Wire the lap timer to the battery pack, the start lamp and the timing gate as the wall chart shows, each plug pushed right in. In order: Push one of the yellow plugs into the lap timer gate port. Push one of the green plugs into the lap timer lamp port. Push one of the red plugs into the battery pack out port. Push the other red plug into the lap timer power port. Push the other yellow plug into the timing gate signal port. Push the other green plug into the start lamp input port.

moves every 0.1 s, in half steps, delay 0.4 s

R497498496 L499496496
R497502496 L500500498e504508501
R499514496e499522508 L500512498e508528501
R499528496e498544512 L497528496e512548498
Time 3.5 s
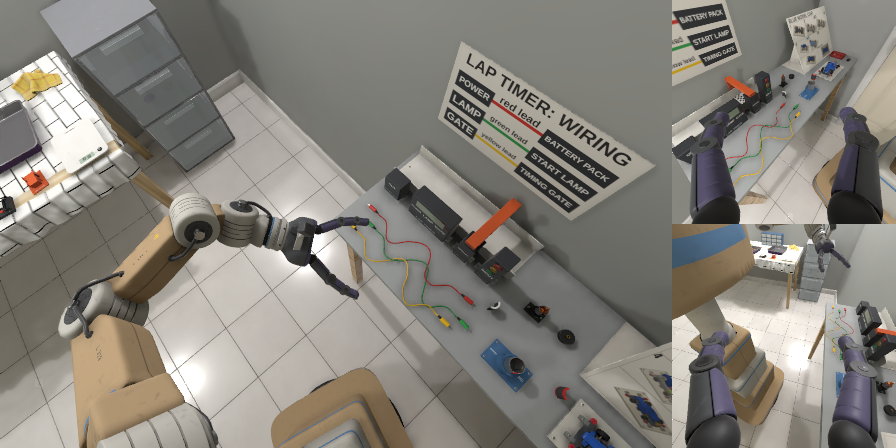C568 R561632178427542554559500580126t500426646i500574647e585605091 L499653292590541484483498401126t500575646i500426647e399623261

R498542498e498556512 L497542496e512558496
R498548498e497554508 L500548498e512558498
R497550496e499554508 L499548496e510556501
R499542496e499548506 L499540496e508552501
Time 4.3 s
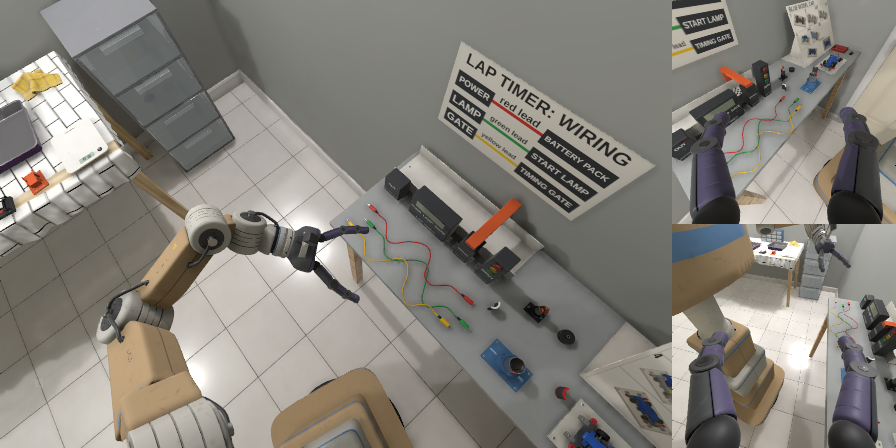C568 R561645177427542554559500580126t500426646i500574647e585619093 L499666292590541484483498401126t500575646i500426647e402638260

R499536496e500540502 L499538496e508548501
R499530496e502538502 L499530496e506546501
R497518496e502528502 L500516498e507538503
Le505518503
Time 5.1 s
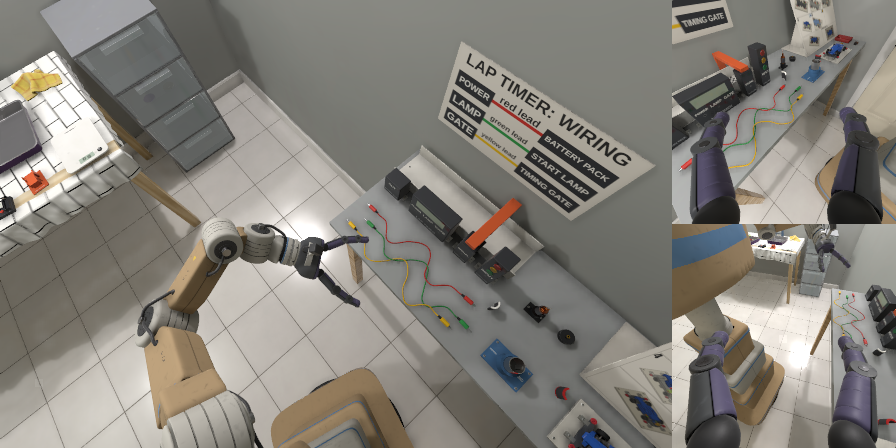C568 R561659177427542554559500580126t500426646i500574647e585637093 L499681292590541484483498401126t500575646i500426647e404658260

R500498498 B500501500
B501506501
B503513503
B504520505
R496498503 B505527506
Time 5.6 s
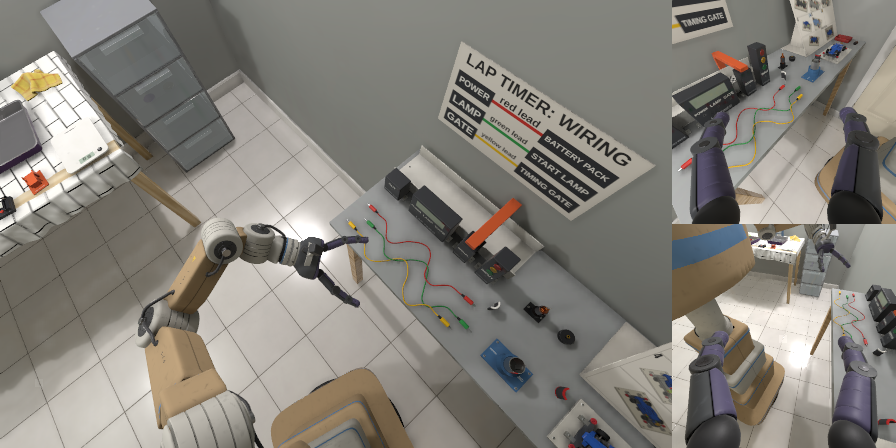C568 R561659177427542554559500580126t500426646i500574647e585637093 L499680292590541484483498401126t500575646i500426647e404659260

B506534507
B508542509
B509547510
B510553511
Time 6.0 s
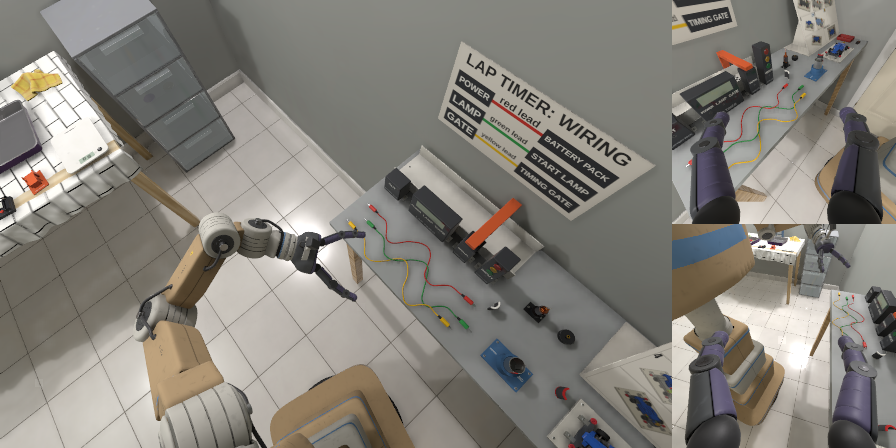C568 R560659182427542554559500581126t500426646i500574647e584637099 L497680296590541485484498401126t500575646i500426647e402659264

B511558513
B511562514
B512565514
B512568514
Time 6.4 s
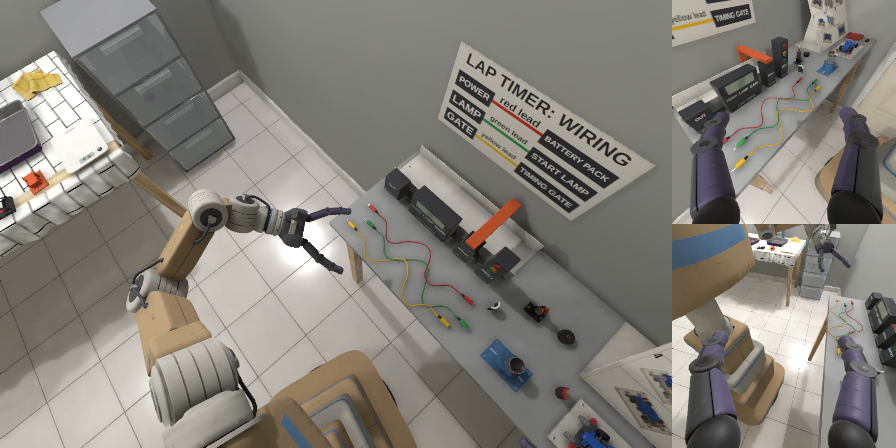C568 R554659201425542552557500582126t500426646i500574647e581637118 L489680313590541487486498401126t500575646i500426647e395659278

B513571515
B513573516
B513572516
B513572515
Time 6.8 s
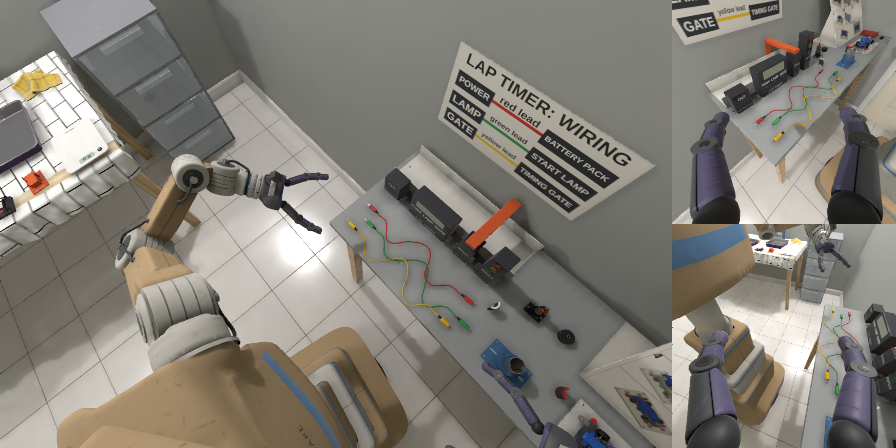C568 R545659225424542549554500584126t500426646i500574647e574637147 L476681335591541490490498401126t500575646i500426647e382659300

B513572515
B513571515
B513569515
B512564514
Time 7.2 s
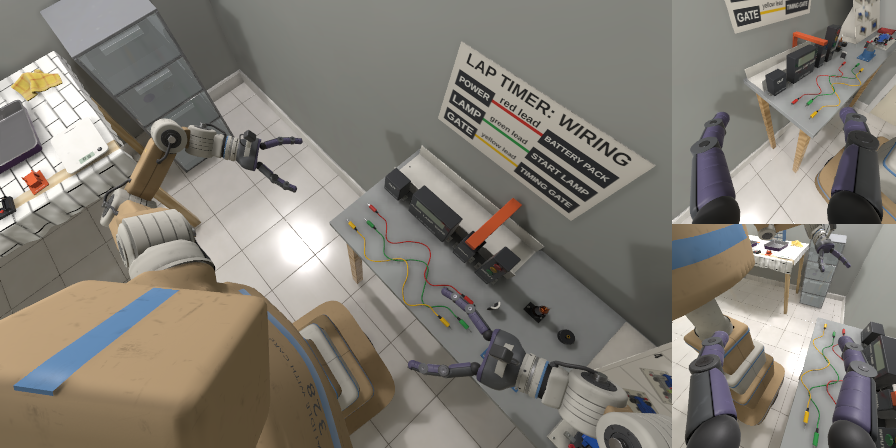C568 R533659258421542545550500587126t500426646i500574647e565637181 L459681365591541494494498400126t500575646i500426647e366659325

B511560513
B510557512
B509551511
B508546510
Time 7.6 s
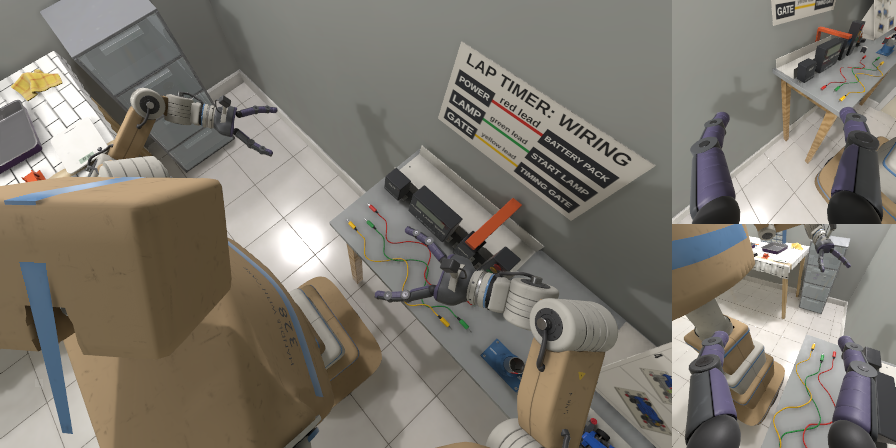C568 R519659290420542542546500589126t500426646i500574647e555637214 L440681393591541498499498400126t500575646i500426647e350659349

B507540509
B506533507
B505526506
B504519504
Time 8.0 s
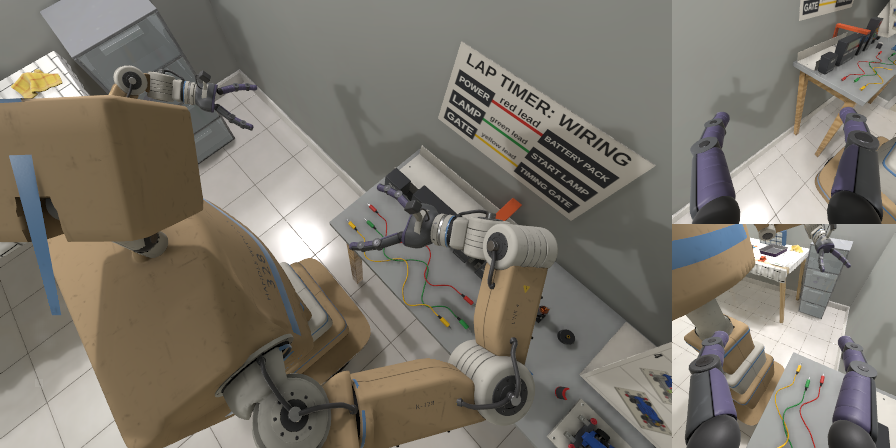C568 R505659318418542539542500591126t500426646i500574647e545637240 L422681418591541502503498400126t500575646i500426647e335659368

B503511502
hold
hold
hold
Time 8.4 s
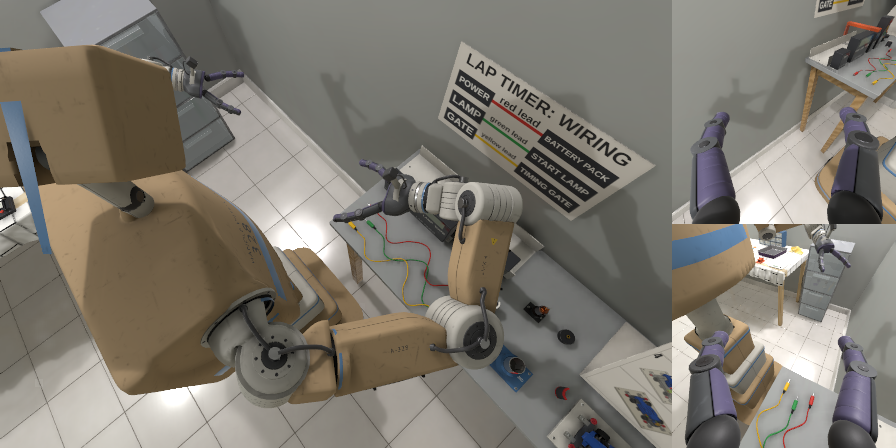C568 R497659333417542537540500592126t500426646i500574647e539637256 L412681431591541504505498400126t500575646i500426647e326659379

hold
hold
hold
hold
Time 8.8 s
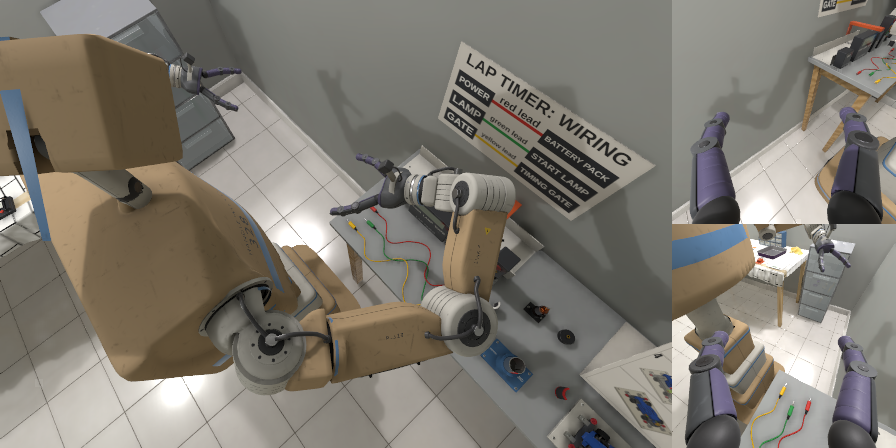C568 R496659336417542536540500592126t500426646i500574647e538637259 L410680433591541504505498400126t500575646i500426647e325659381

hold
hold
hold
hold
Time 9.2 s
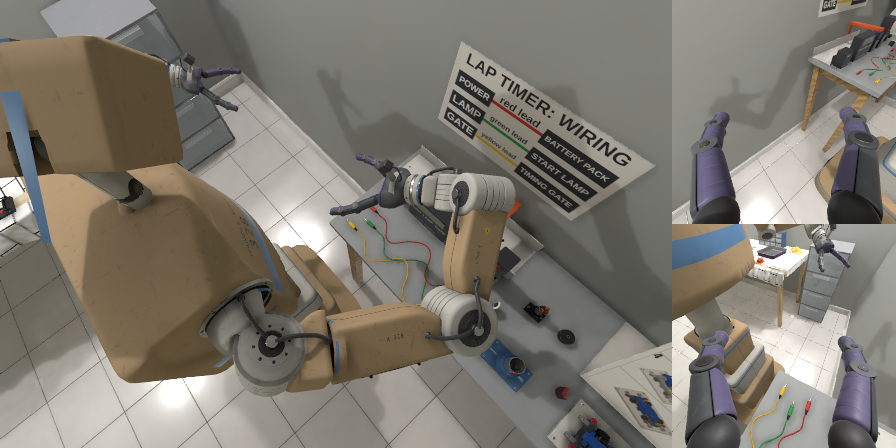C568 R496659336417542536540500592126t500426646i500574647e538637259 L410681434591541504505498400126t500575646i500426647e325659381

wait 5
Rt500501500i500499500
R500490498t500512500i500488500
R498482498
R498474498t500511499i500489499e504482499
R498470498t500507499i500490499e505476495
R500464498500502500500t500506500i500489500e507472493
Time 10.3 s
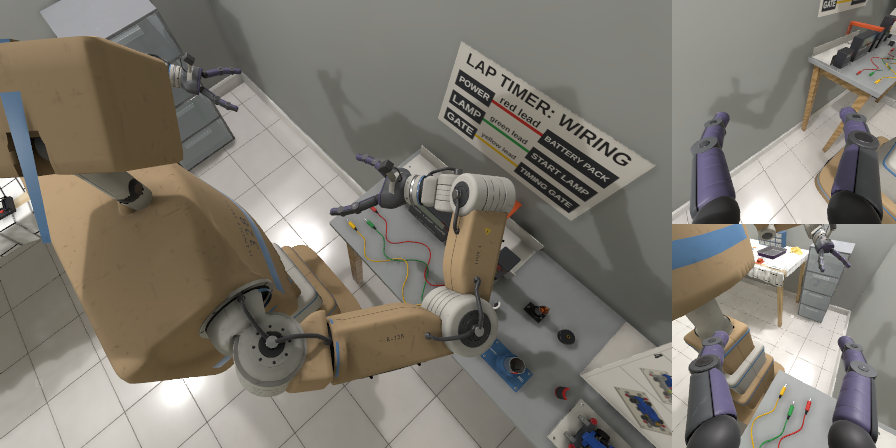C568 R496659336417542536540500592126t500426646i500573647e538637259 L410681433591541504505498400126t500575646i500426647e325659381

R500458498t500505500i500488500e507468493
R498454498500502500500t500506500i500488499e507466495
R498456498t500507500i500488495e505468495
R497486496500502500500t500508500i500488489e505482489
